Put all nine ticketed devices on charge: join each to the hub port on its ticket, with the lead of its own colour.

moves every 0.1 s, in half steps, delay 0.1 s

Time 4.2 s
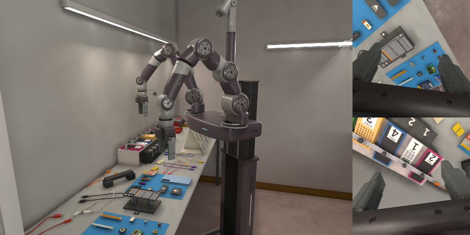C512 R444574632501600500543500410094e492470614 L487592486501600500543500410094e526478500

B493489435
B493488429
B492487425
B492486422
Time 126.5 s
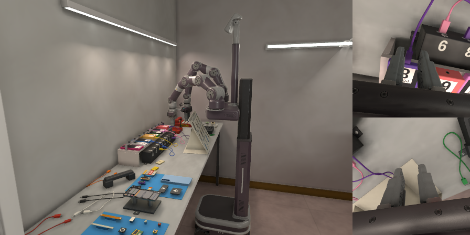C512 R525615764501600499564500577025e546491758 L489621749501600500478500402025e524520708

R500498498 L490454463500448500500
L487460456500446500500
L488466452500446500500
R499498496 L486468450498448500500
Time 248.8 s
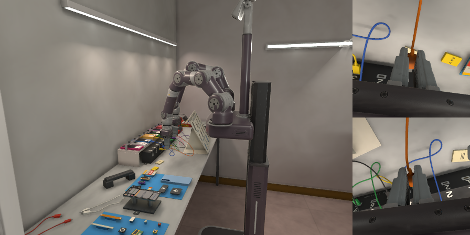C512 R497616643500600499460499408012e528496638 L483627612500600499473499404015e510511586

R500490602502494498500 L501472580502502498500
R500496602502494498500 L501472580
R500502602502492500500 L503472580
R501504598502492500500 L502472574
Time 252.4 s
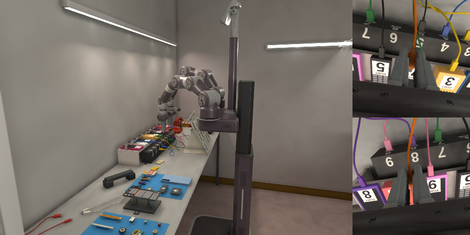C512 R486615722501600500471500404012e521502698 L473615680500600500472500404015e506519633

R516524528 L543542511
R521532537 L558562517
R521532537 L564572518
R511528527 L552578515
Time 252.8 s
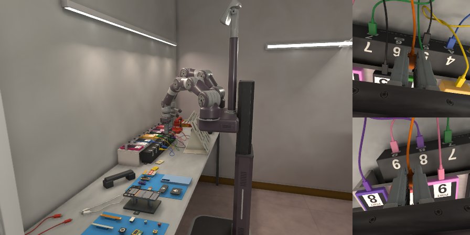C512 R489620727501600499471499404012e521506702 L480623683500600500472500404014e509524636

R501520513 L534578512
R498510502 L515562507
R498500498 L499540504
L496518501
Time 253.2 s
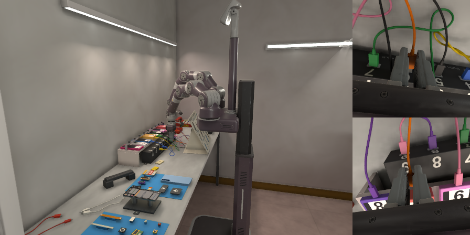C512 R490625731501600500471500404012e521511705 L488639686500600499472500404014e512536640

L500504498
R502498498
hold
L500498498
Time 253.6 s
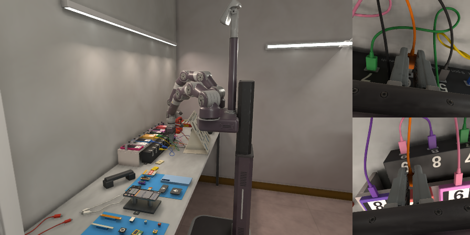C512 R490625731501600500471500404012e521511705 L487642687500600500472500404014e512539640

hold
hold
hold
L498498498
L494498499
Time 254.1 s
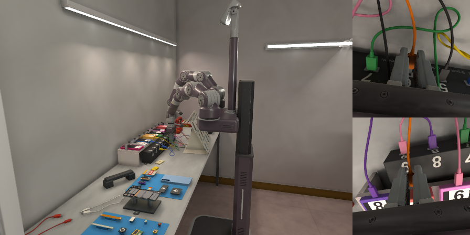C512 R490625731501600500471500404012e521511705 L487642687500600500472500404014e512539640

L485498503
L481498504
L487498501
L492498498
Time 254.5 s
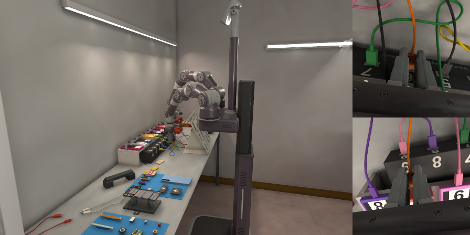C512 R490625731500600500471500404012e521511705 L484642688501600500472500404014e511541640

hold
hold
L485498503
L474498507
L468498507
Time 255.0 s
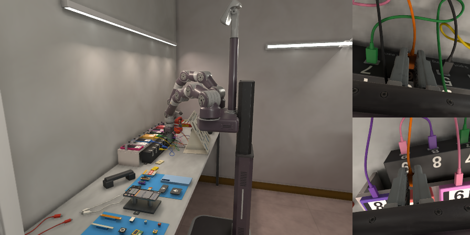C512 R490625731500600500471500404012e521511705 L484642688502600500472500404015e510542640

L461498510
hold
L463500510
L483500504
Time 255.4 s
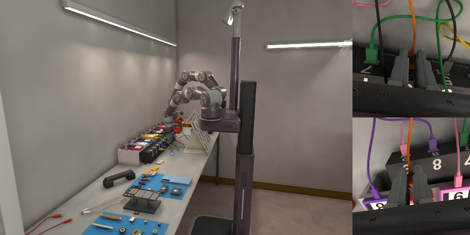C512 R491624731500600500471500404012e521511705 L484642688503600499472500404014e509546640

L500500498
L505498497
L503498497500500502500
L503498497
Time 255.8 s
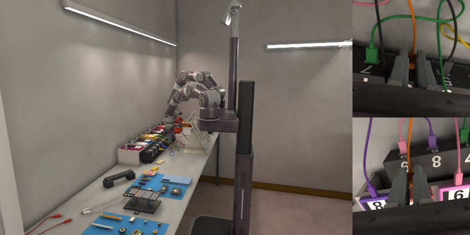C512 R489625731501600500471500404012e520511705 L484642688501600500472500404014e510541640

hold
hold
hold
L503498497500500500510
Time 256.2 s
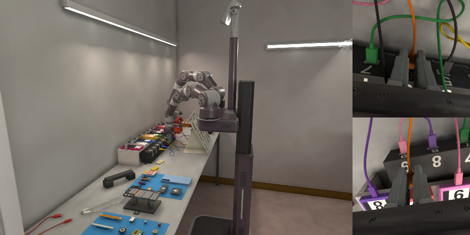C512 R490625731500600500471500404012e521511705 L484642688500600500472500404014e510541640

hold
hold
hold
L505482495
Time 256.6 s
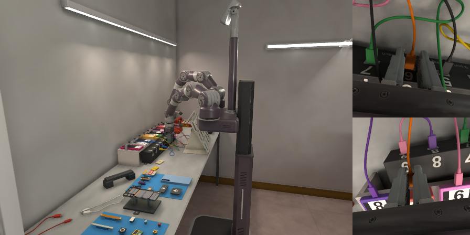C512 R490625731500600500471500404012e521511705 L484642688500600500472500404024e510541640

L512456490500498500500
L518428485500494500500
L520408476500488500500
L516400465500484500500
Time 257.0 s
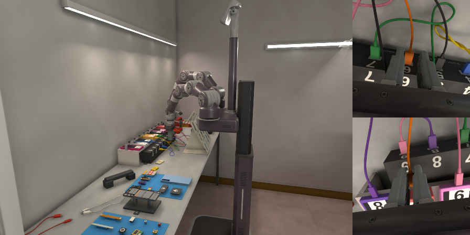C512 R490625732501600500471500404012e521511705 L486634686500600500474500403024e512531639

L510402453498484500500
L501412437498484500500
L492426423498484498500
L485446411498484498500
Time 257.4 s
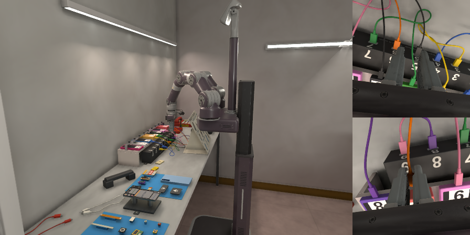C512 R490625731501600499471500404012e521511705 L488614677500600501485501401024e514509631

L478470403498484500500
L473494398498484500500
L469516399498484500500
L468534401498486500500
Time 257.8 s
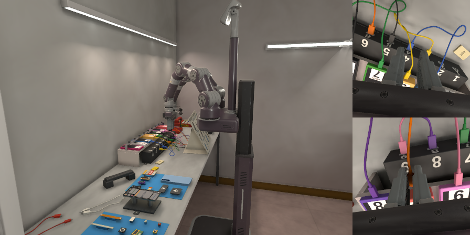C512 R490625731501600500471500404012e521511705 L484607657500600501497501400024e512497619

L472546404498486502500
L473552408498484502500
L474558411500484502500
L477558415500484502500
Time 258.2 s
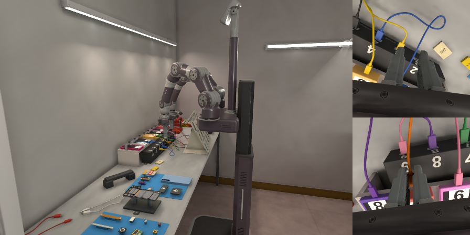C512 R490625731500600500471500404012e521511705 L478616637501600500509500400024e504499612

L481552420500486500500
L484542431498488500500
L491526449498492502500
L497514469500496502500
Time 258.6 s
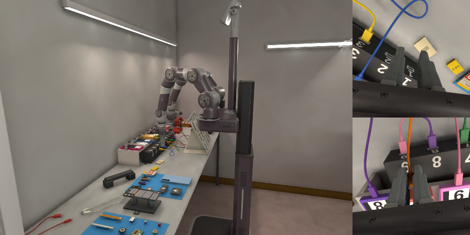C512 R490625731500600500471500404012e521511705 L474628620501600500519500402024e496506606

L499504485
hold
hold
R498500498
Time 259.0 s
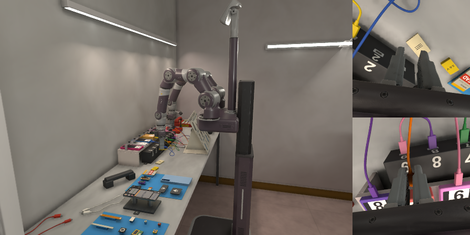C512 R490625731500600500471500404012e521511705 L473629616501600500521500402024e494507604

R498502498
R498500500
R494498501
R483496502
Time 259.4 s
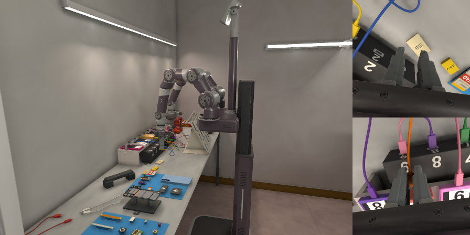C512 R489625732501600500471500404012e520511705 L473630616500600500521500402024e494507604

R476496505
R483498504
hold
hold
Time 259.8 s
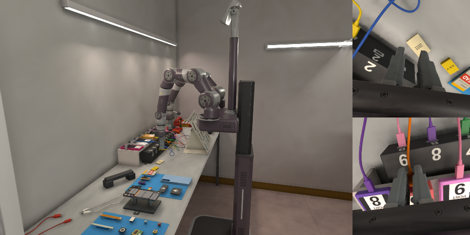C512 R486625733501600499471500404012e519513705 L473629617500600500521500402024e494507604

hold
R494498501
R491498502
R487498501
hold
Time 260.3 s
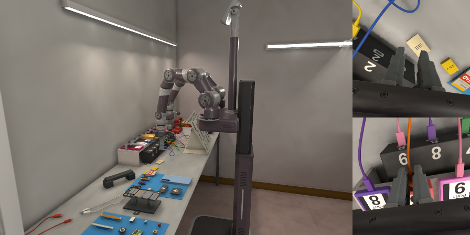C512 R485625733501600499471500404012e518514705 L473629616500600500521500402024e494507604

R492498500
R498498500
R500498498
hold
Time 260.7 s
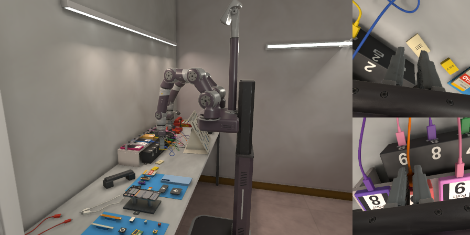C512 R485625733501600499471500404012e519514705 L473629617500600500521500402024e494507604

hold
hold
R502498498500500500500
hold
hold
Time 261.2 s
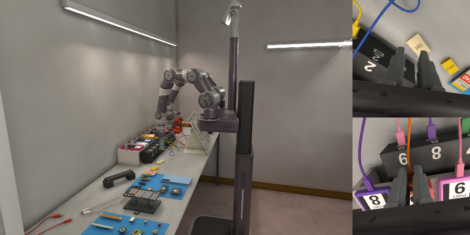C512 R485625733501600500471500404012e519513705 L473629617500600500521500402024e494507604

hold
R500498498500500500512
hold
hold
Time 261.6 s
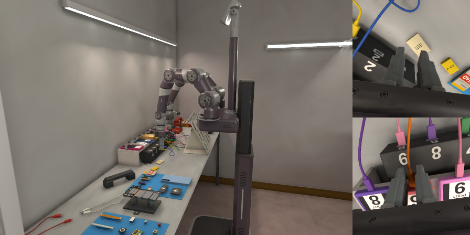C512 R485625733501600499471500404024e519513705 L473629616500600500521500402024e494507604

hold
R501486494502498500500 L505500489
R497462487502494502500 L513500468
R490444471500488502500 L518498453
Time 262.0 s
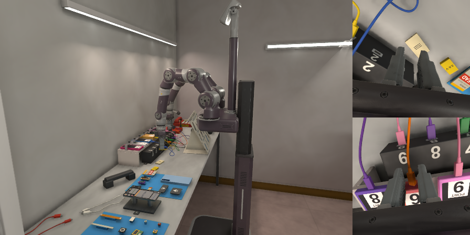C512 R485623732501600500472500404024e519512705 L473630615500600500521500402024e494507603

R482440443500478500500 L518498455
R472448420500470498500 L514498466
R469464407498468498500 L506498483
R468480403498468500500
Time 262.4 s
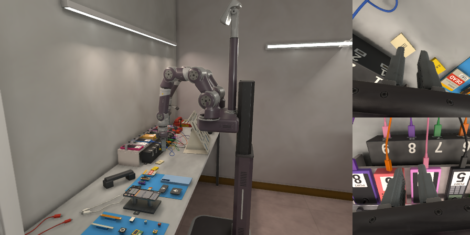C512 R480612719500600501489501401024e519503697 L477629607500600500521500402024e494505599

R466492401498468500500
R466498401498468500500
R467502399500468500500
R467508399500468500500
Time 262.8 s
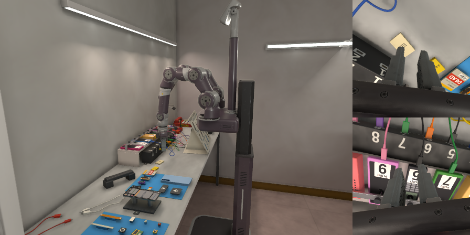C512 R473610698501600500513500401024e515500684 L477630607500600500521500402024e494505599

R469512399498468500500
R467512399498468502500
R467512399498468502500
R468514401498470500500
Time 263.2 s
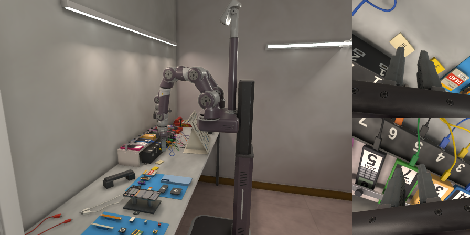C512 R465613677501600501537500407024e510502672 L477630607500600500521500402024e494505599

R466512401498468500500
R466510403500468502500
R471506410500472502500
R474502423498476502500
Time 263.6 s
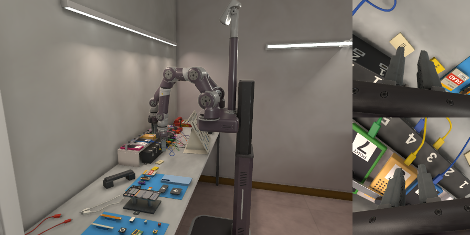C512 R458615656501600501557500418024e506507659 L477630607500600500521500402024e494505599

R482500443498482502500
R489500465498488500500
R497498485
hold
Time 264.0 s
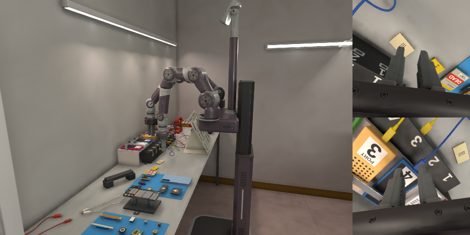C512 R454615645501600500566500425024e504511652 L477630607500600500521500402024e494505599

hold
hold
hold
hold
B500503500
